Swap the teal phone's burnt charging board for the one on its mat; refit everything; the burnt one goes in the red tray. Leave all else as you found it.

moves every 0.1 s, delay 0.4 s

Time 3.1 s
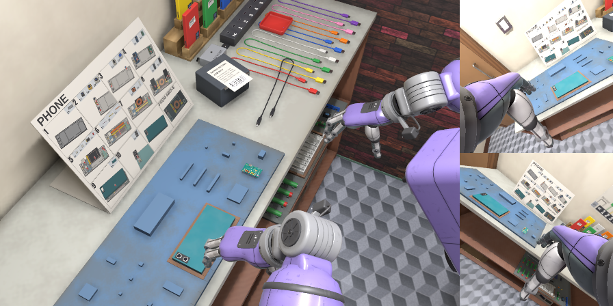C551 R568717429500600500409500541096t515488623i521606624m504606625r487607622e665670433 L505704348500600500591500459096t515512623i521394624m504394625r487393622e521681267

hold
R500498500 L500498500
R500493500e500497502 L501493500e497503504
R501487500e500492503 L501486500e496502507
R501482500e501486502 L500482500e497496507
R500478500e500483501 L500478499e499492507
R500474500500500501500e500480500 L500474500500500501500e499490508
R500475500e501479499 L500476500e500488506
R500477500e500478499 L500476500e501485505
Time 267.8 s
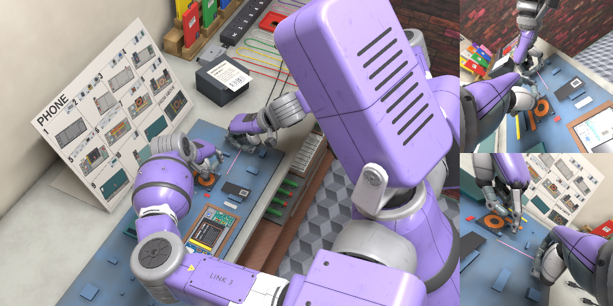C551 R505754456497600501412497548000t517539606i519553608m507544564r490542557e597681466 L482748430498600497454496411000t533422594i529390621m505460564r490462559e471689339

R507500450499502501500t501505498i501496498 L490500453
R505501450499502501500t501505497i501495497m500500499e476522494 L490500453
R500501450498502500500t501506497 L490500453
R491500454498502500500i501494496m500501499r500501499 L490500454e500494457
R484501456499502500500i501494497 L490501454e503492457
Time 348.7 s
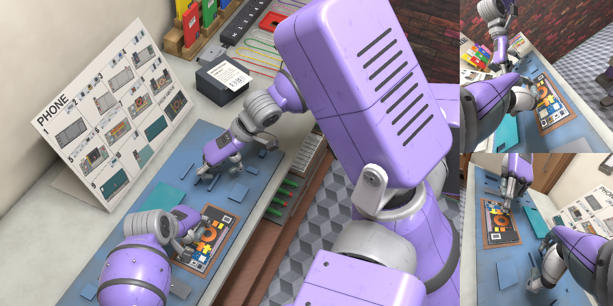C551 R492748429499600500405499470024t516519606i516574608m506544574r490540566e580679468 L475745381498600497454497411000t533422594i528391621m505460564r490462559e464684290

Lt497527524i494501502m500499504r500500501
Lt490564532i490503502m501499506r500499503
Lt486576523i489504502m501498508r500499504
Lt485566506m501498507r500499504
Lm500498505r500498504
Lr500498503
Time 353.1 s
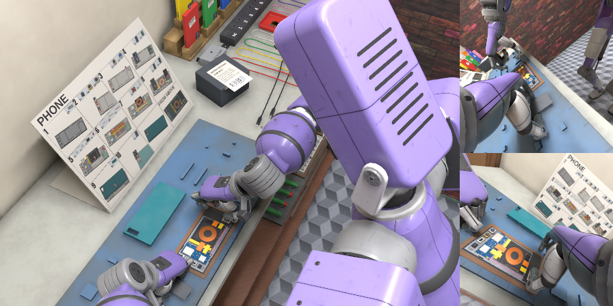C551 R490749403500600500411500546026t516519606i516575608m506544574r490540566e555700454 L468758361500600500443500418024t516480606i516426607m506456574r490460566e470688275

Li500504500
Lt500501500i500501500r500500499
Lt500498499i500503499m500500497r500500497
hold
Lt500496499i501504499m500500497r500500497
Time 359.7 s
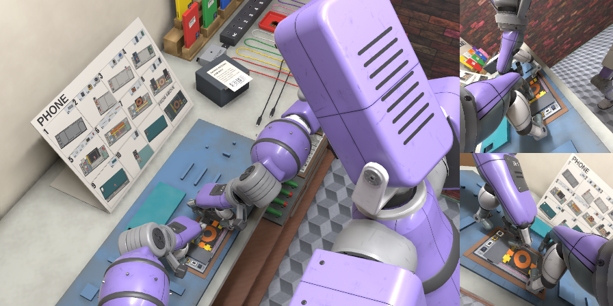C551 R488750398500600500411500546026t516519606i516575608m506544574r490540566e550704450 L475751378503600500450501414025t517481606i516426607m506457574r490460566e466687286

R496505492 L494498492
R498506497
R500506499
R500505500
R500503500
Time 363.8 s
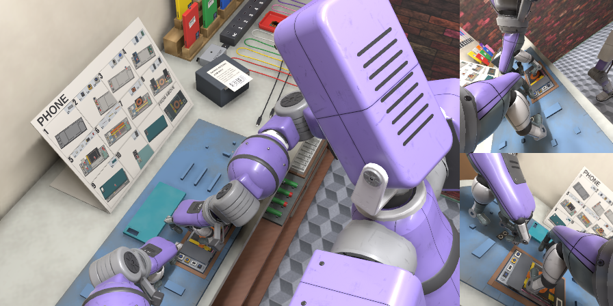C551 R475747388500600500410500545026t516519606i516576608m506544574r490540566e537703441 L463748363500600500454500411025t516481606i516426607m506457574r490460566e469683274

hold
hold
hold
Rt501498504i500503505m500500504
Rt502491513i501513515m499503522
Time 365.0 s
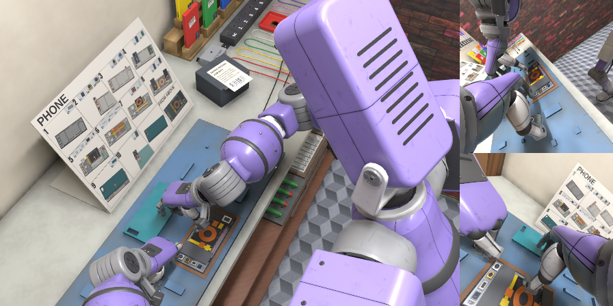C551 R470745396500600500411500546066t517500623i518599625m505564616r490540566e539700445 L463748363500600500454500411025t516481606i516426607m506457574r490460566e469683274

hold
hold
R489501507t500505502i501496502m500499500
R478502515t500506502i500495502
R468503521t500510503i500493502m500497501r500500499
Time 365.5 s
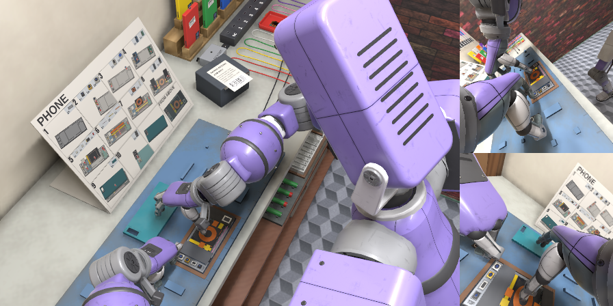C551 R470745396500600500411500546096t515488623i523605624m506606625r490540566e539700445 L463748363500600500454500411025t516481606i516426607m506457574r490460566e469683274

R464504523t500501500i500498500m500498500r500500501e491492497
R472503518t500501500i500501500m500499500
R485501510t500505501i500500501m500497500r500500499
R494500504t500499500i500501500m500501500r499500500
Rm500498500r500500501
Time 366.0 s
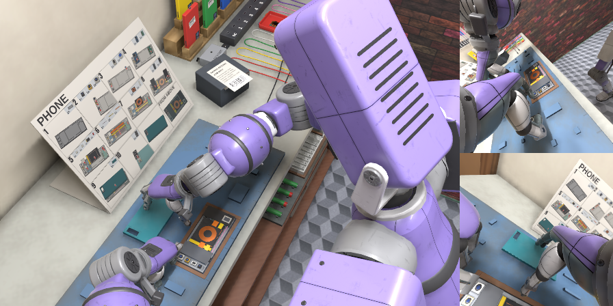C551 R459746403501600500411501546092t515495625i523599626m506604626r490540565e537699444 L464748363500600500454500411025t516481606i516426607m506457574r490460566e469683274

Rt500496499i500504499r500500501
R500501500
hold
Rt500499500i500501500
hold
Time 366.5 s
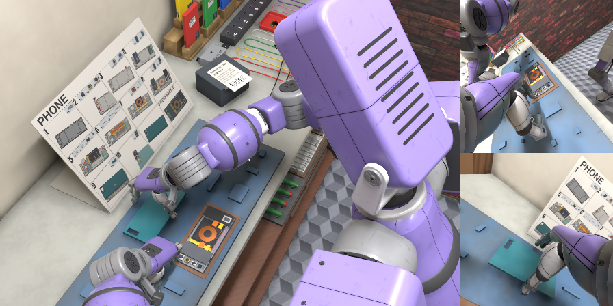C551 R453747407500600500411500546092t515494625i523599626m506602626r490540566e535697443 L464748363500600500454500411025t516481606i516426607m506457574r490460566e469683274

Ri500499500
R500501500i500498500
R500505500500499500500
R500509500
R500510501500499500500
R500509500
R500507500
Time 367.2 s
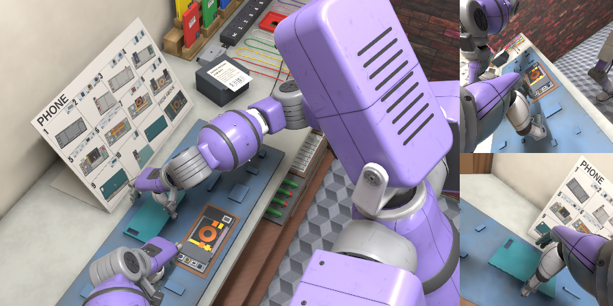C551 R453747407500600500411500546094t515492624i523602625m506601626r490540566e535697443 L463748363500600500454500411025t516481606i516426607m506457574r490460566e469683274

R500505500
R500504500
R500503500
hold
hold
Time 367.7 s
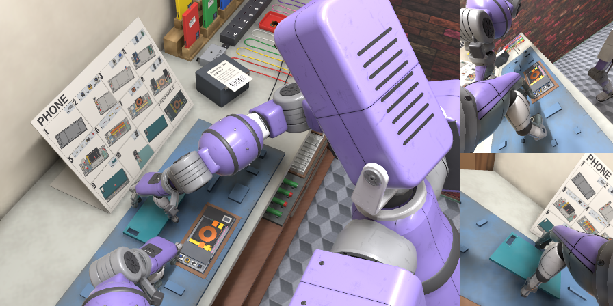C551 R453752407500600500411500545093t515492624i523601625m506601626r490540566e536699442 L464748363500600500454500411025t516481606i516426607m506457574r490460566e469683274

Rt500502500i500497500m500498500
Rt500508500i500491500m500492500
Rt500511500i500488500m500489500
Rt500511500i500490500m500489500
Rt500503500i500495500m500495500
Rt500501500i500499500m500500499
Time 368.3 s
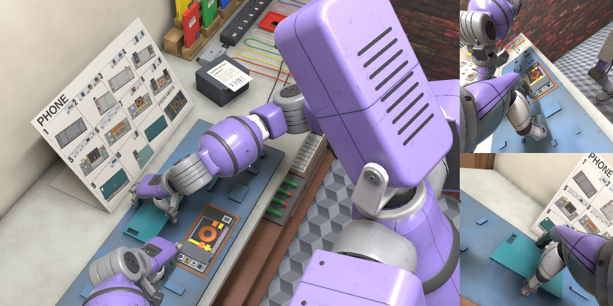C551 R453753407500600500411500545091t515494625i523599625m506600626r490540566e536700442 L463748363500600500454500411025t516481606i516426607m506457574r490460566e469683274

Rt500509500i500496500m500497499r500500499
Rt500518500i500493500m500494499r500500497
Rt501523500i499489501m500490500
Rt501521500r500500497
Rt501522499i499487500m500488499r500500497
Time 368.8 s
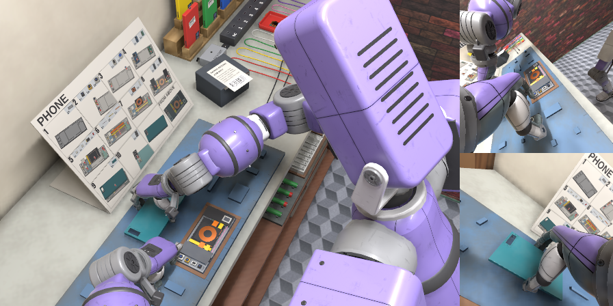C551 R453753407500600500411500545075t515500624i524590625m506591625r490540566e536700442 L463748363500600500454500411025t516481606i516426607m506457574r490460566e469683274

hold
Rr500500497
R500499500
R500498500t502523499m499490499r500501497
R500496500
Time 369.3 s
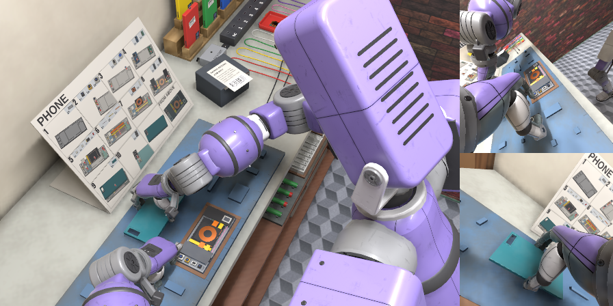C551 R453753407500600500411500545072t515503624i523590626m507590625r490540562e536700442 L463748363500600500454500411025t516481606i516426607m506457574r490460566e469683274

R500494500
R500492500r500501498
R500491500
R500491500
R500493500m500490499r500501499
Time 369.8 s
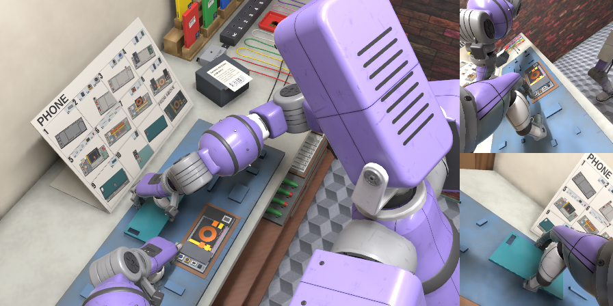C551 R453752407500600500411500545072t515502624i524589625m506590625r490541558e536699442 L463748363500600500454500411025t516481606i516426607m506457574r490460566e469683274

R500496500
hold
hold
hold
R510501495e503500503
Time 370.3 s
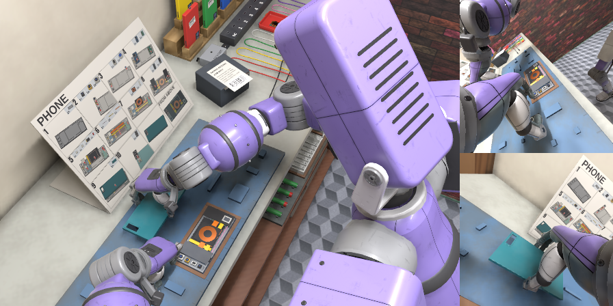C551 R453747407500600500411500545072t515502624i523589625m506590625r490543556e535698443 L463748363500600500454500411025t516481606i516426607m506457574r490460566e469683274

R521503489e507503505
R530504484500501500500e511507505
R536504481e513509505
R539505480500501501500e513510504
R539506480
R535504482
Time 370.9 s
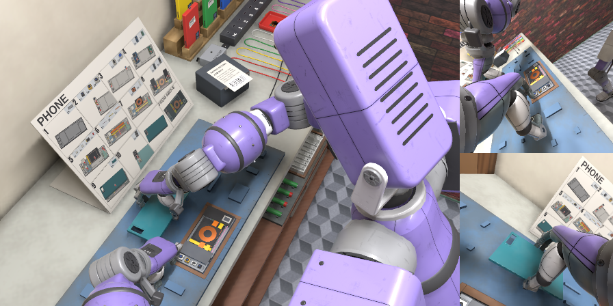C551 R457748405500600500411500545072t515502624i523589625m506590625r490543556e537698444 L463748363500600500454500411025t516481606i516426607m506457574r490460566e469683274

R527503486499501499500
R519503489
R512502493
R506501497
hold
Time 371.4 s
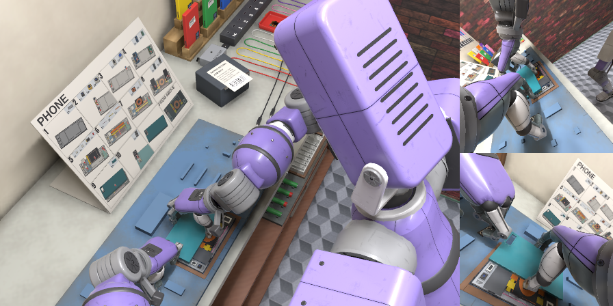C551 R477750394498600500411498546072t515502624i523589625m506590625r490543556e544704446 L464748363500600500454500411025t516481606i516426607m506457574r490460566e469683274

R500500500
hold
hold
R501501499502500503500
R502502499503500506500t500523499e501501500
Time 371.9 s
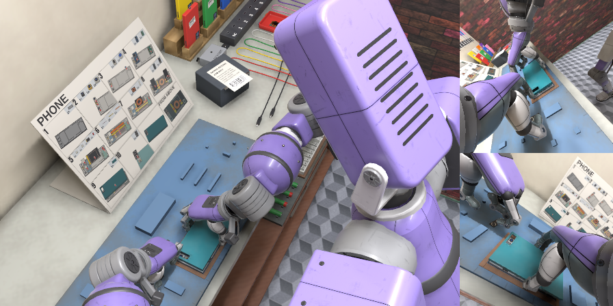C551 R484751391499600499412500547072t515502624i523589625m506590625r490543556e545707445 L463748363500600500454500411025t516481606i516426607m506457574r490460566e469683274

R502502499502500505500
R501502500501500503500
R500502500501500501500
R499502500
R498501501
R499501501499500499500
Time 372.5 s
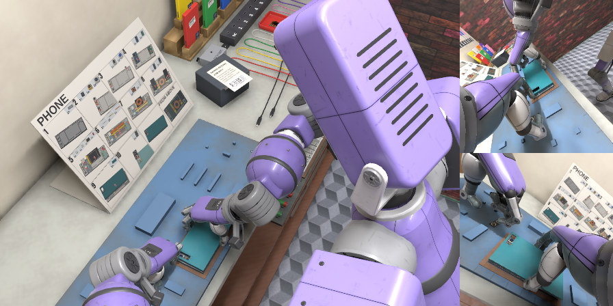C551 R484752391493600502412493547072t515502624i523589625m506590625r490543556e546707445 L464748363500600500454500411025t516481606i516426607m506457574r490460566e469684274

R499501501499500498500
R498501501498500497500
R499501500498500497500
R499502500499500497500
R500502500
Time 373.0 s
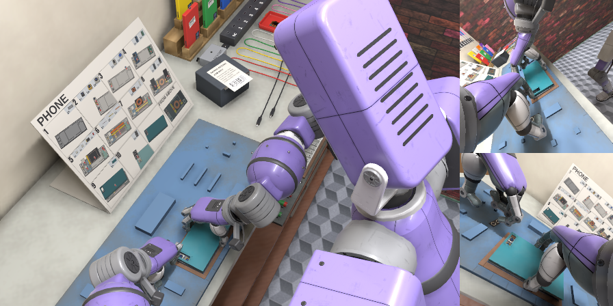C551 R484752391493600502412493547072t515502624i523589625m506590625r490543556e546707445 L464748363500600500454500411025t516481606i516426607m506457574r490460566e469683274

R500502500
hold
R501501500
hold
hold
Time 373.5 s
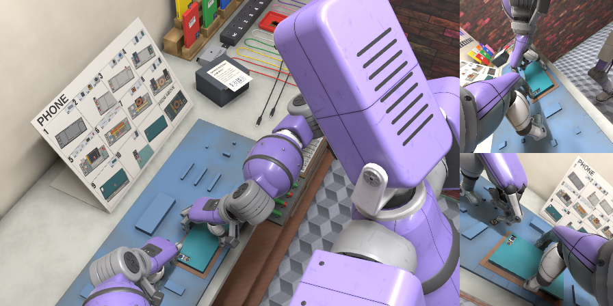C551 R483753391498600500412498547072t515502624i523589625m506590625r490543556e545707445 L463748363500600500454500411025t516481606i516426607m506457574r490460566e469683274

hold
Rt501512500i500494500m500495500 Lt501496500i501505500
Rt500499500i500499500m500499500
R500500500i500501500m500501500
Rt500499500i500502500m500502500 Li500504500
Rt500499500i500502500m500502500 Li500504500
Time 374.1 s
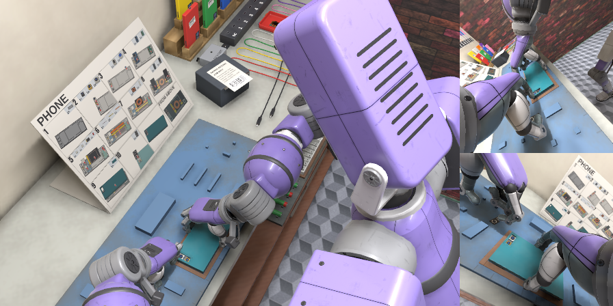C551 R484754391498600500412498547072t515502624i523589625m506590625r490543556e546707445 L463748363500600500454500411025t516481606i516426607m506457574r490460566e469683274

Rt500498500i500503500m500503500 Lt500497500i500504500
Rt500492500i500508500m500508500r500499504 Lt500497500i500504500
Rt500491500i500508501m500511500r500498506 Lt500496500i500504500
Rr500498508 Lt500496500i500504500
Ri500504500 Li501505500
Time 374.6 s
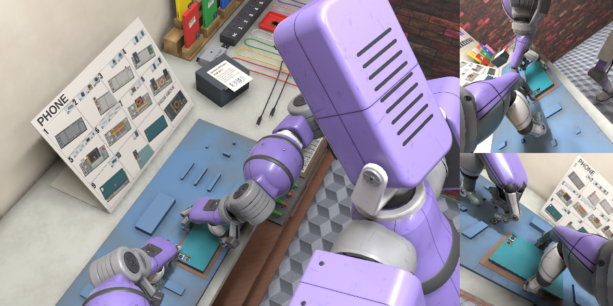C551 R484754391498600500412498547077t515500624i524592625m506592625r490543556e546707445 L464748363500600500454500411017t517477606i517433607m506457574r490460566e469683274

Rm500501500r500499504 Lt501497500i501505500
Lt501497500i501505500
Lt500497500i500505500
Rr500500501 Lt500496500i500505500
Lt500496500i500505500
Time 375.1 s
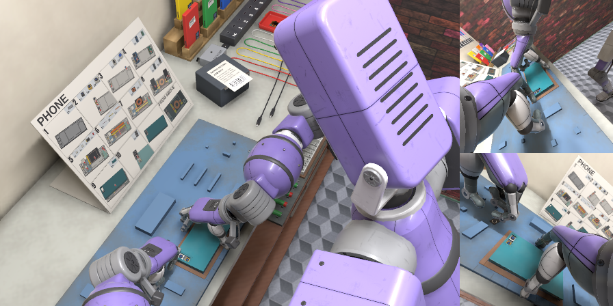C551 R484754391498600500412498547096t515490624i524601626m506603625r490541564e546707445 L464748363500600500454500411008t517471606i518439608m506457574r490460566e469683274

Lt500496500i501505500
Lt500496500
Lt500497500
Lt500497500i500501500
Lt500496500
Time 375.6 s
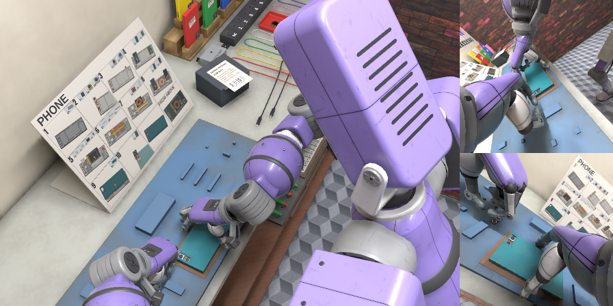C551 R484754391498600500412498547096t515490624i524601626m506603625r490540566e546707445 L463748363500600500454500411000t518466606i519445608m506457574r490460566e469683274

Lt500496500
Lt500495500
Lt500499499i500502499
Lt500498498i500504498m500500498r500500498
Lm500500497r500500497
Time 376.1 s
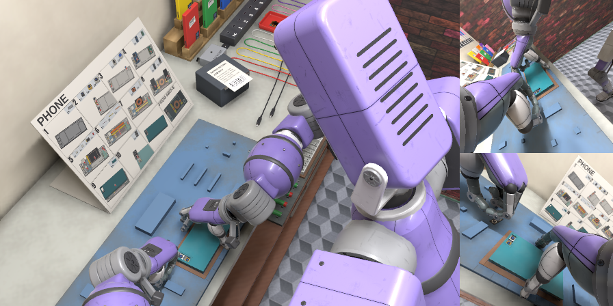C551 R484754391498600500412498547096t515490624i524601626m506603625r490540566e546707445 L463748363500600500454500411000t518461607i519448608m506457574r490460566e469683274

Li501503498m500500497
R500499500 Lm500500497r500500497
R500498500 Lm500500497r500499498
R500496500
R500494500 Lr500499499
R500492500 L503501505i500502499
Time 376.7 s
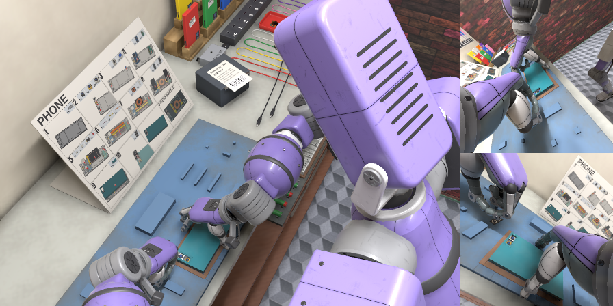C551 R484754391498600500412498547096t515490624i524601626m506603625r490540566e546707445 L464748363500600500454500411000t517460606i519449608m506457571r490460563e469683274

R500489500 L509503514e496500510
R502486504 L517505523t500498499e494503517
R505485511499500499500 L522506531e493506524
R510488520 L525507534t500499499i500501499e493508529
R516491529500499499500 L526507536e494508532
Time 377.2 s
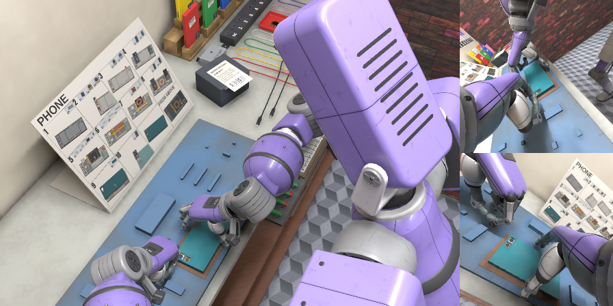C551 R484750391498600500412498547096t515490624i524601626m506603625r490540566e545706445 L464748365500600500454500411000t517460606i520449608m506457569r490459561e468684275

R518495532 L524507533e495508530
R516497529 L520506529
R511499521500500499500 L515504521
R507500514e513491509 L510502513
R504501508e508493505 L506503508
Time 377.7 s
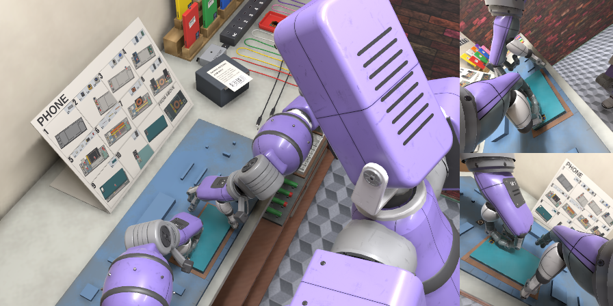C551 R489744401499600500411499546096t515490624i524601626m506603625r490540566e552701452 L477752382500600500454500411000t517461606i519449608m506457569r490459561e465687289

L502505503
L500506500
R500500500 L500506499
L500503500
Lt501498499
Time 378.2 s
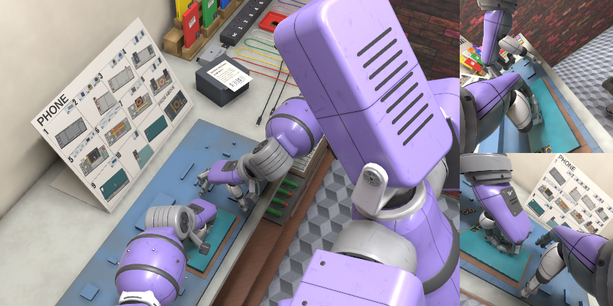C551 R494744410500600500411500546096t515490624i524601626m506603625r490540566e562696459 L483754391500600500454500411000t517461606i519449608m506457569r490459561e464690299

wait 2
L500503500
L500505500t500498499
L500508500
L500510500t501496498i501503499m500499499
L500510499m500500497r500499498
L500511499t500495499
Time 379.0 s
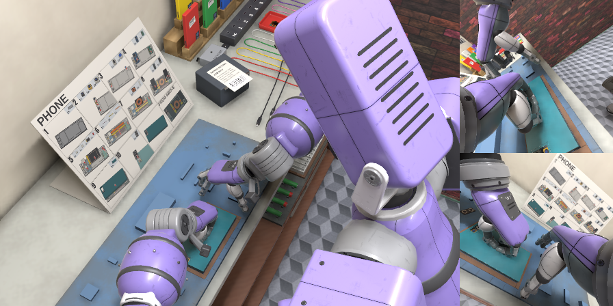C551 R494744410500600500411500546096t515490624i524601626m506603625r490540566e563696459 L483756391500600500454500411000t518461606i519449607m506457569r490459561e465691299

L500511498i500503500m500500497r500499497
L500511498499500500500m500499498
Lm500499498r500499498
Lm500499498r500499498
hold
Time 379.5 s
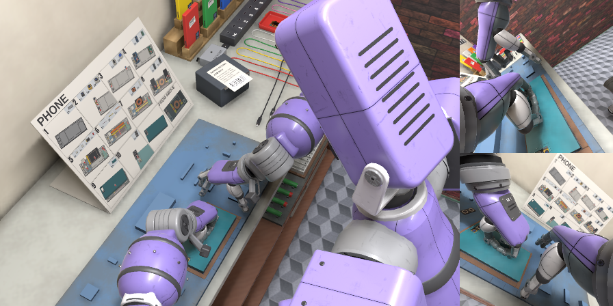C551 R494744410500600500411500546096t515490624i524601626m506603625r490540566e563696459 L483756392500600501454501411000t518461604i520450605m506456566r490458559e465691300

hold
Rm500499500
Ri497503499m499485499
Rt500499500i494504499m498460486
Rt501498499i493504498m499446464
Ri494502498m501457453
Rt500499500i497502499m502479463
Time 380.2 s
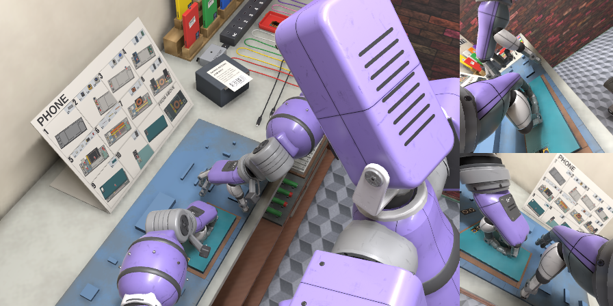C551 R494744410500600500411500546096t515490624i524601626m506603625r490540566e563696459 L483757392500600501454501411000t518461604i520450605m506455563r490456556e465692300

Rm501495482
Rm500499494
hold
Rt500505501i500494501 L500509498t500497500i500501501m500500501r500501501
Rt500510501i500488501 L500506498t500504502i499493503m500501505r500502504
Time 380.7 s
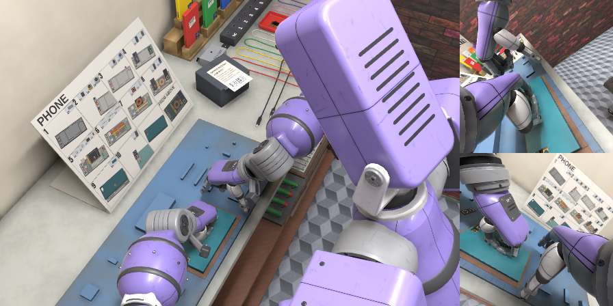C551 R494743410500600500411500546070t515488623i515603625m506544577r490540566e563696459 L483757392500600501454501411000t518461604i520450605m506455563r490456556e465692300

Rt500514501i500488501 L500502499t499511502i498485503m500502508r500504507
Rt500513497i500492499 L501498499t499513503i498482503m500500506r500502506
R500500500t500512492i500491491 L501495499t499513503i497482503m500500506r500501506
Rt501513484i500488484 L500494500t500507501i498488501m500500505r500500504
R498502496t501510485i501489483 L495491497t500502500i499498500
R494505488t501510490i501491490 L488488490t500499499i500502500
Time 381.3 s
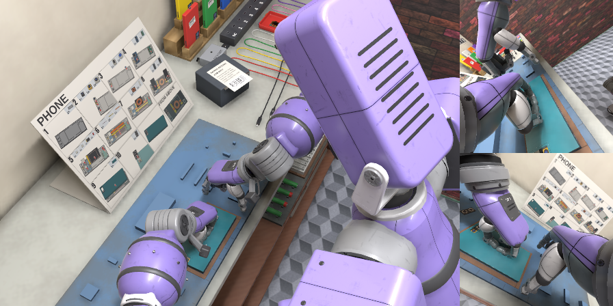C551 R494744410500600500411500546056t515497624i515593626m506543574r490540566e563696459 L483756391500600500454500411000t518463605i520447605m506456567r490459559e465691299

R489509479t501511496i501490497 L479488481500501500500t500498499i500504499
R485511472t501510499i501489500 L471493474501502499500i500503500
R486510474t501510499i501489500 L466498470
R492507483i501494499 L464500469501501499500i500501500e503494477
R496503492i500496500e491501495 L466502471501502500500
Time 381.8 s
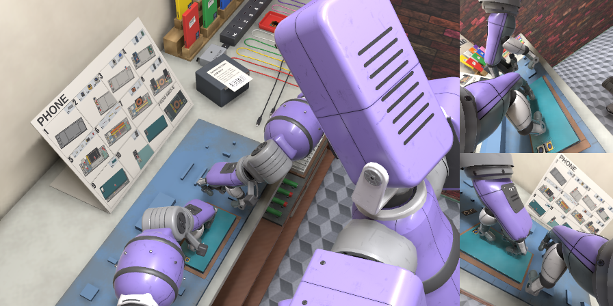C551 R493744408500600499411500546029t516516608i516577608m506543574r490540566e560698458 L481752389500600500454500411016t517475607i517430608m506457575r490460566e464689297

Ri500499500 L473505477500502500500
Rt499496500i500496499r500500499 L479508482
Rt499498500i500499499r500501500 L486508488
R500501500t500499500i500498499r500501500 L493505494500500500500
Rt501506498i501496498m500501499r500500499 L498502498
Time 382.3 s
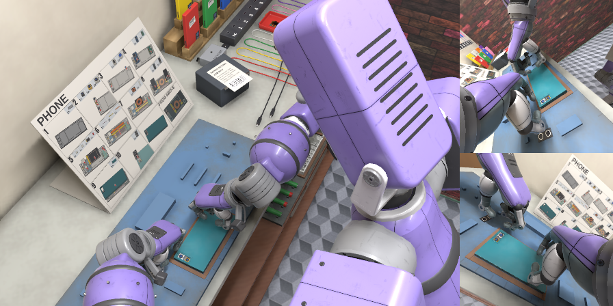C551 R487749397500600500411500546010t518529606i518565608m506543574r490540566e550703450 L465750375501600502452502412013t517473606i517433608m506457575r490460566e466686284

Rt501502500i500500501m500501500r500499500
Rt500502500i500498500
Rt500500501i500502501m500500501r500500501
Ri500501500
hold
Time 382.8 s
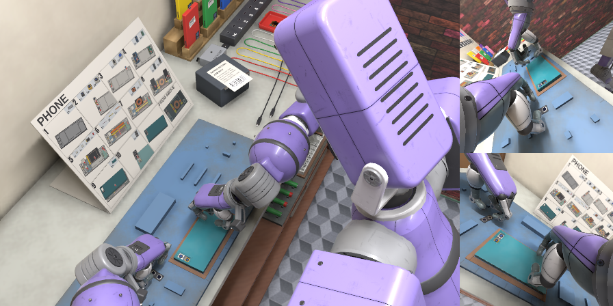C551 R487749397500600500411500546009t517529606i518562607m506543574r490541566e550703450 L457753368501600502450503413013t517473606i517433608m506457575r490460566e467687282

hold
L500506500500506500500
L499511500500510500500
L500511500500507500500
L500509500
L500508500
L500506500
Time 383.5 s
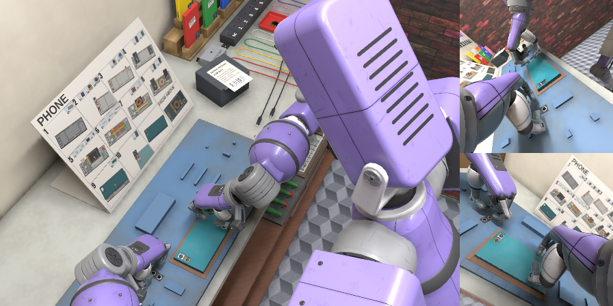C551 R487749397500600500411500546007t518531606i518563608m506544574r490540566e550703450 L457753368501600502449502414013t517473606i517433608m506457575r490460566e467688283

L500504500
hold
hold
L500502499t501496500i501505500
L500502498
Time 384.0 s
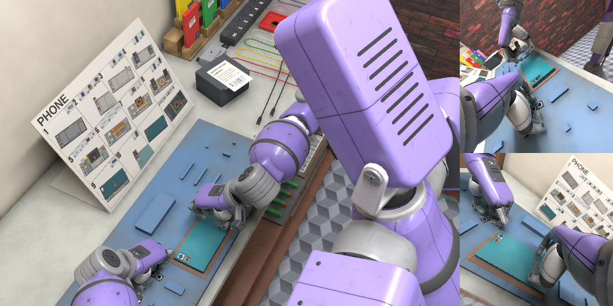C551 R487749397500600500411500546007t518531606i518563608m506544574r490540566e550703450 L456759368501600502442502418013t517473606i517433608m506457575r490460566e467690285

hold
L500501499t500497500i500505500
L500500500
L500499500t500497500i500504500
L500497500t500497500i500505500
L500495500t500497500
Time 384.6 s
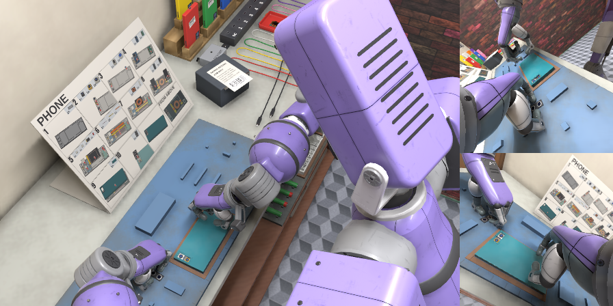C551 R487749397500600500411500546007t518531606i518563608m506544574r490540566e550703450 L456759368501600502442502418009t517471606i518437607m506457575r490460566e467690285

L500493500t500500499i500502499m500500499
L500491500t501497498i501503497m500500497r500500498
L500491500t501496497i501504497r500500497
L500492500t501495498i501505498m500500497
L500496500m500500497r500500497
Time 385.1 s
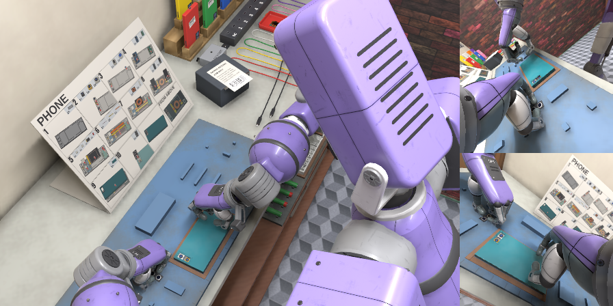C551 R487749397500600500411500546007t518531606i518563608m506544574r490540566e550703450 L456758368501600502442502418004t517468607i518442609m506457575r490460566e467690285

Li501506497m500500497r500500497
Lm500500497
Lm500500497r500500497
hold
Lm500500497r500499497
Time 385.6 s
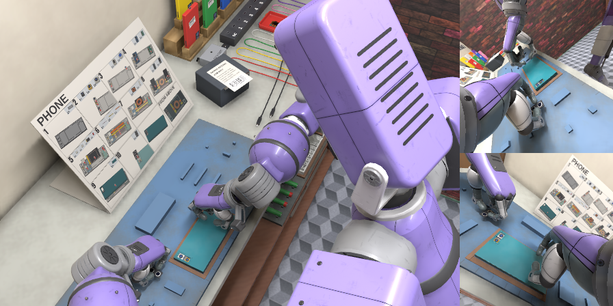C551 R487749397500600500411500546007t518531606i518563608m506544574r490540566e550703450 L456754368501600502442502418004t518468607i518441609m507457571r490460563e467688284

L502499501
L510496506500499500500t499496497m500500497r500499498
L519493513499498499500e497495503
L528496519499497499500e496496508
L532501522499497499500m500499499r500498499
